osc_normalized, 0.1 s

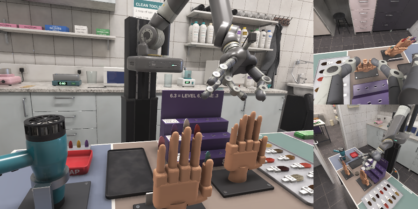R 675 33 272, 69 -29 -66, -38 -92 0, 30, tips 0 -28 176, 30 124 157, 0 25 178, -30 124 157. Camera 998 -436 342, -86 45 -22, 45 89 5

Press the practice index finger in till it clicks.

[0.012, 0.009, 0.015, 0.030, 0.095, 0.059, 0.61, 0.000, 0.000, 0.000, 0.000, 0.000, 0.000, 0.000, 0.000, 0.000, 0.000, 0.000, 0.000]
